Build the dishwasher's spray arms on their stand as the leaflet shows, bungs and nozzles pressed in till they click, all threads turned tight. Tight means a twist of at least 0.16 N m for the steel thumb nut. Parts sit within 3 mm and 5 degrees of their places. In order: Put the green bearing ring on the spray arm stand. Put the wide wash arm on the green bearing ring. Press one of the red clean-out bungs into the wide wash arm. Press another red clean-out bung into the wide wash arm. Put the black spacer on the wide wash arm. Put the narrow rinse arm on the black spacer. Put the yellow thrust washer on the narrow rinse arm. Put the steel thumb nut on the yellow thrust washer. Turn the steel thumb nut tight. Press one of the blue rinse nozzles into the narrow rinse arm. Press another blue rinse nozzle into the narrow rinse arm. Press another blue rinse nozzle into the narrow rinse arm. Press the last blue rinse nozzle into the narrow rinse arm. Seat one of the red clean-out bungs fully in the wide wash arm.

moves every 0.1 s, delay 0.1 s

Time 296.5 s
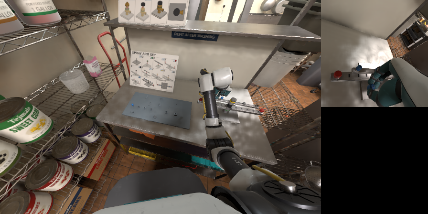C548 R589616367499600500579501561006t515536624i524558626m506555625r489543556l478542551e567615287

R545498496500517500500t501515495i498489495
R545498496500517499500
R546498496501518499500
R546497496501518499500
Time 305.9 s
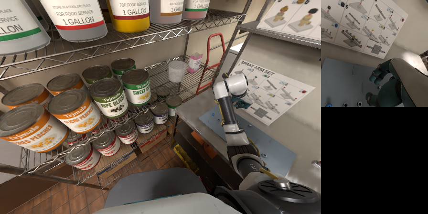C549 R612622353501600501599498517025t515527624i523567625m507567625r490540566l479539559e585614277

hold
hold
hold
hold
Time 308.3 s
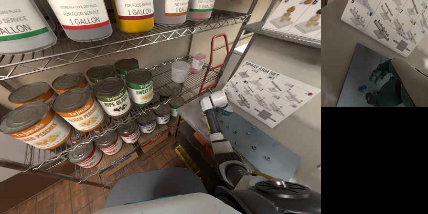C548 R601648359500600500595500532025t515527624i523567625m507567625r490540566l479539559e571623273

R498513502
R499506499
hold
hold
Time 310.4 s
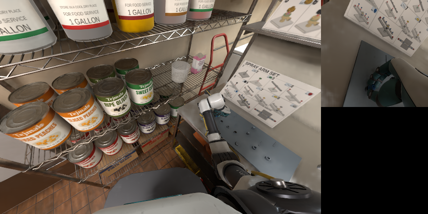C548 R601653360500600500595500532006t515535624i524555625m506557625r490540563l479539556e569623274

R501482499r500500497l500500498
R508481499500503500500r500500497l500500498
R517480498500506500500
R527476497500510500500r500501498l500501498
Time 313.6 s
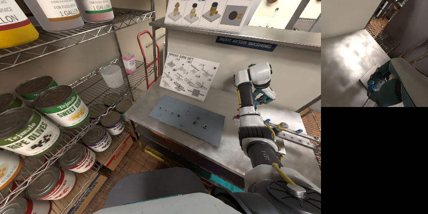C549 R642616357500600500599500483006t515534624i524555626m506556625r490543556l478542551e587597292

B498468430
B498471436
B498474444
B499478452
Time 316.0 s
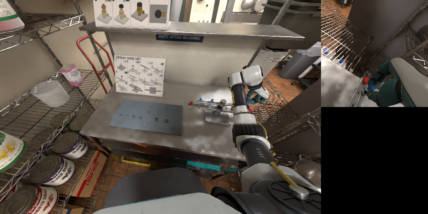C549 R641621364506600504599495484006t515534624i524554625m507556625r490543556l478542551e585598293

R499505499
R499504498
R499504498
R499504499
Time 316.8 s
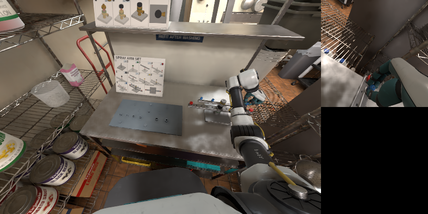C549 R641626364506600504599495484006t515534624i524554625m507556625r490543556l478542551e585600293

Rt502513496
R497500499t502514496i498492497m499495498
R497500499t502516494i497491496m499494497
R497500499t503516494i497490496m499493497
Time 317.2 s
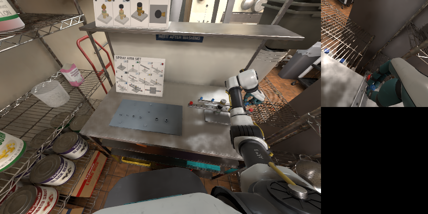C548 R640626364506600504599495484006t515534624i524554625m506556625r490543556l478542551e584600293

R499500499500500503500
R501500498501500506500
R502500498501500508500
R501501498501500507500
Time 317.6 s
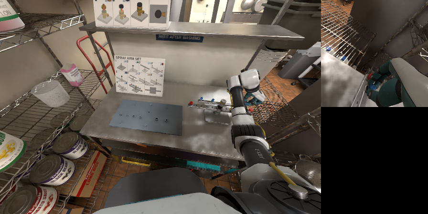C548 R640627364500600505599500484006t516535624i523555625m506556625r490543556l478542551e585599293

R500503499501500505500
R499504499t501515495
R498506499500500501500
R497507499
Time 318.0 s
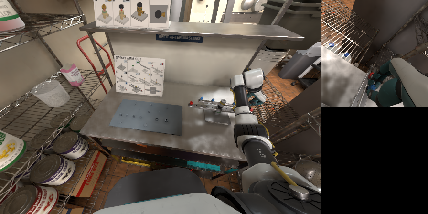C548 R641627364495600506598506484006t516535624i523555625m506556625r490543556l478542551e587598293

R497508499
R497508500
R498508500
R498508499
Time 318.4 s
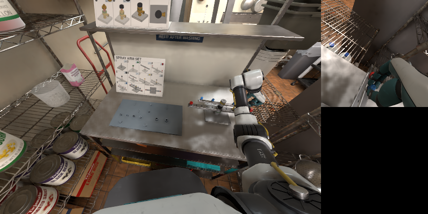C548 R641629365495600506598506484006t515534624i523555625m506555624r490543556l478542551e587598293

R498506499
hold
hold
R498503499499500498500
R497498499499500495500
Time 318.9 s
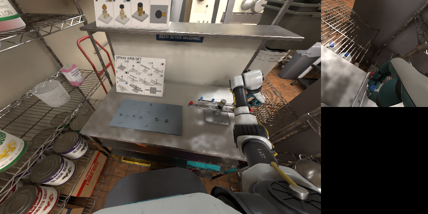C548 R641629365495600506598506484006t515534624i523555625m506555624r490543556l478542551e587598294

R497494498499501494500
R497490497499502495500
R496487496499502496500
R496487495500502498500t500511497i499492497m500497498
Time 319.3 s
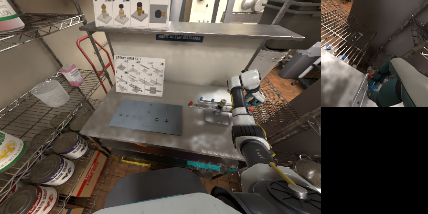C549 R640626364502600504598499482006t515534624i523555625m506555625r490543556l478542551e585599293

R498491496
R499495497500501500500
hold
R499498499
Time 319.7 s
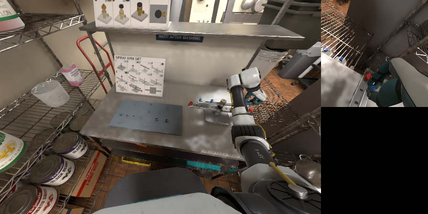C548 R640624363503600504598498480006t515533624i524554625m506556624r490543556l478542551e585599293

hold
hold
hold
R499499498t500506499i499496499m500498500
R499501498t501500500i500499500m500499500
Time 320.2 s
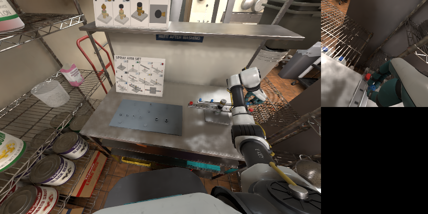C549 R640624363503600504598498480006t515534624i524554625m506556624r490543556l478542551e585599293

R499502499t500498500i500502500m500502500
R499501499t500496500i500504500m500504500
R499500499t500492500i500511500m500510500r500499502l500499501
Rt500495500i500512500m500510500r500497503l501497503
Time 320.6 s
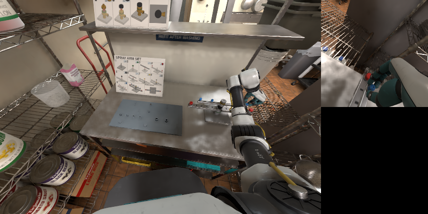C549 R640625363503600504598498480011t515531625i524557625m506558625r490543556l478542551e585599293

Rt500498500i500507500m500506500r500498506l501498505
Rr500499504l500499503
Rl500500502
R499491499t500494500i500506500m500506501r500500502l500500502
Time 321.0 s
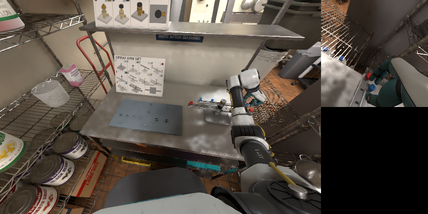C549 R640626363503600504598498480026t515526625i524567625m506567625r490540561l478539555e585599293

R499479499
R500470498500496500500r500500502l501500502
R503471497500490500500r500500502l501500502
R506479497499484500500r500500502
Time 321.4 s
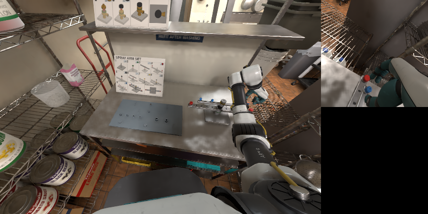C549 R640619363503600504598498482037t515521625i524573625m506572626r490540563l478539557e586598293

R507489497499482500500r500500502l500500501
R507497498499482500500l500500501
R507500498499481500500
R506502498500481500500
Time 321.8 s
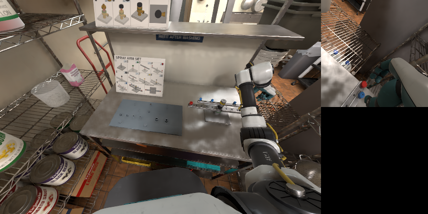C548 R643614362502600503600498506037t515520625i524573625m506573626r490540566l479539559e593598288

R506502498500481500500
R506504498500481500500
R507504498499481500500
R507505498499482500500
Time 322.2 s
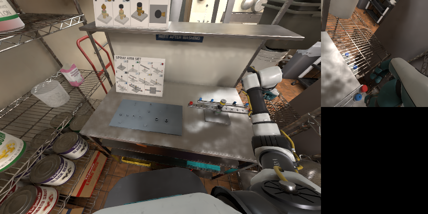C548 R646616362501600503594498533037t515520625i524573625m506573626r490540566l479539560e601597280

R506504498500482500500
R506505498500482500500
R506505498500481500500
R507508498499482501500
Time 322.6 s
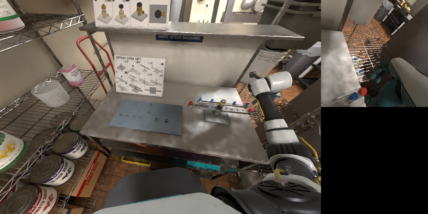C548 R649619362501600501583499556037t515520625i524573625m506573626r490540566l479539560e608594271

R507510498499482500500
R506514499500484500500
R504518499500488500500
R501516499500493500500
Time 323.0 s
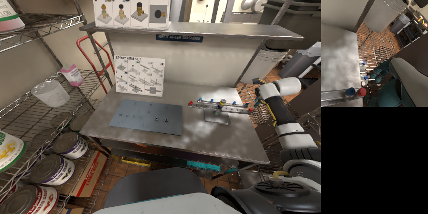C548 R652624362500600500566500576037t515520625i524573625m506573626r490540566l479539560e613590266

R499508499500497500500
hold
hold
R499508498
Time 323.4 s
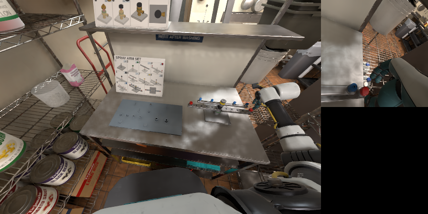C548 R653629361500600500561500580037t515520625i524573625m506573626r490540566l479539560e613591265

R499517498
R498520498
R499515499
R499509499
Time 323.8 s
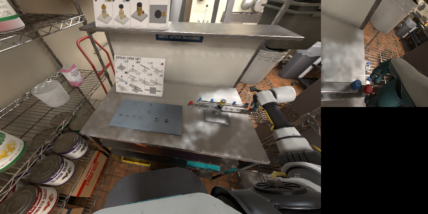C548 R653634361500600500561500579037t515520625i524573625m506573626r490540566l479539560e612594265

hold
hold
Rt500506500i500495500m500494500
hold
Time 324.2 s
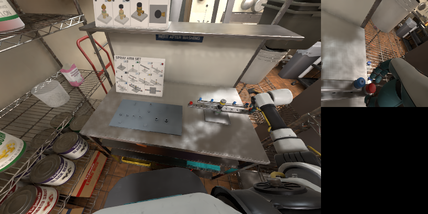C548 R653637361500600500561500579037t515521625i524573625m506572626r490540566l479539560e611595265

Rt500506500i500495500m500494500
Rt500505500i500495500m500494500
Rt500505500i500495500m500494500
Rt500505500i499495500m500494500
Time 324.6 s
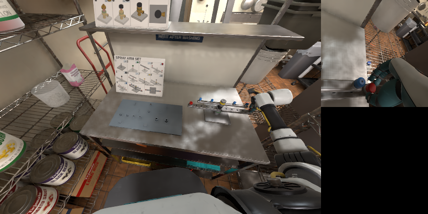C548 R653637361500600500561500579022t516528625i524566625m506564626r490540566l479539560e611595265

Rt499505500i499495500m500494500
Rt499500500i500494500m500499500
Rt500505498i500498499m500498498
Rt501510497i499498499m500496498r500500498l500501498
Rm500496498r500500497l501500497
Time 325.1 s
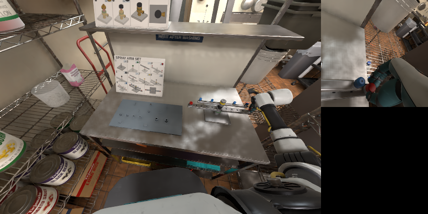C548 R653637361500600500561500579016t515530625i524562626m506560626r490540566l479539560e611595265

R498497498t501507498m500497499r500500497l501500497
R498496498500501500500i500497499r500500497l501500498
Rr500500497l500500498
R499497499r500500497l500500498
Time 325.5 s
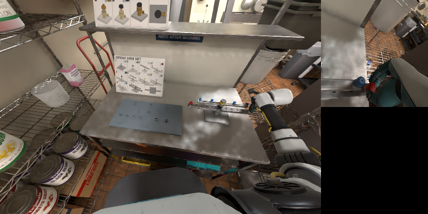C548 R653637361500600500561500579015t515531624i524562625m506560626r490540562l479539556e611595264

hold
Rt501507498r500501498l500501498
Rt501508498m500496498
R499498498
R498498497500501500500r500501499l500501499
hold
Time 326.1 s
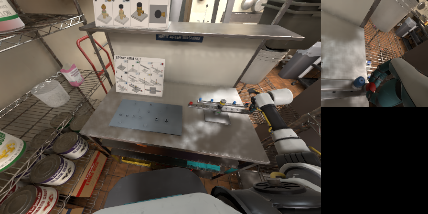C548 R653637360500600500562500579015t515531624i524562625m506560625r490541559l478541553e611595264

Rr500501499
R499498498i499496499r500501499
hold
Rt501509498r499501499l500500499
hold
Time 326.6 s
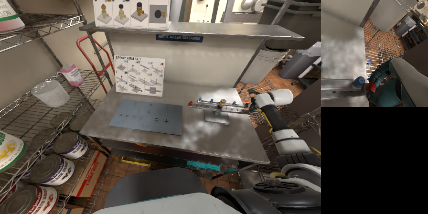C548 R653637360500600500562500578015t515531624i524562625m506560625r490543557l478541552e612594263

Rt501507498i499497499m500497499r500500499
Rt500502500i500499500m500499500r501500500
Rt500499500i500501500m500501500l500500501
R499499499t500497500i500503500m500503500
R498497499t500495500i500505500m500505500
R498487499t500490500i500510500m500513500r500498503l501499503
R497473499500501500500t500493500i500508500m500510500r500497504
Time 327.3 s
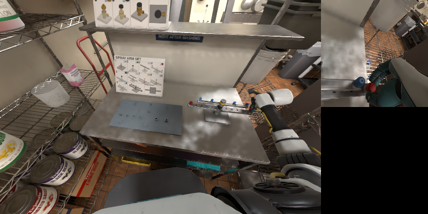C548 R652635360500600500562500578028t515525625i524569626m506567626r491542558l478541553e612594263

R491460500500505500500r499498506l500500503
R485451501500508500500r499500505l500500503
R481447502500510500500
R480448503500511500500r500500502
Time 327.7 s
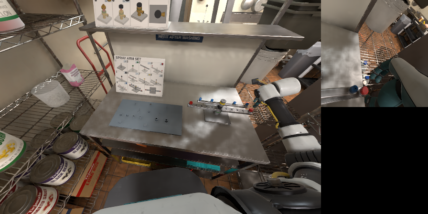C548 R649620361500600500568500573037t515521625i524573626m506573626r490540564l478540557e614589264

R483458502500509500500r500500502l500500501
R487468501500507500500
R493482500
Rl501499501
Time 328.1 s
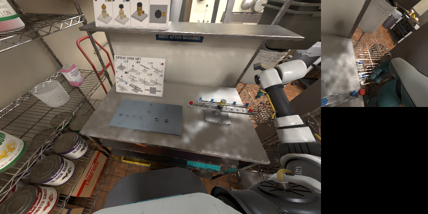C548 R643605362500600501576499565038t515520625i524573626m506573626r490540566l478540558e612589271

R499498499
hold
Rl500500501
hold
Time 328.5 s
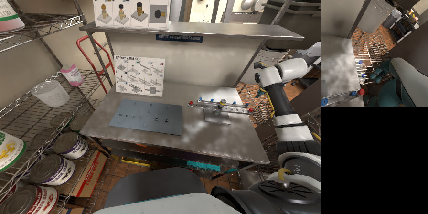C548 R643604362500600500576500565038t515520625i524573626m506573626r490540566l479539559e611589272

hold
hold
hold
hold
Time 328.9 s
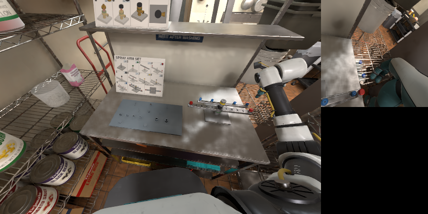C548 R643604362500600500576500565038t515520625i524573626m506573626r490540566l478539560e611589272

hold
hold
hold
hold
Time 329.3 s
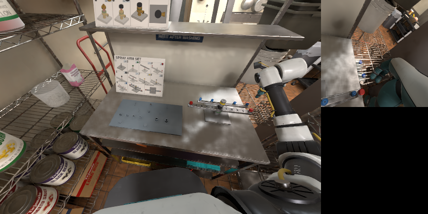C548 R643604362500600500576500565038t515520625i524573626m506573626r490540566l478539560e611589272

done
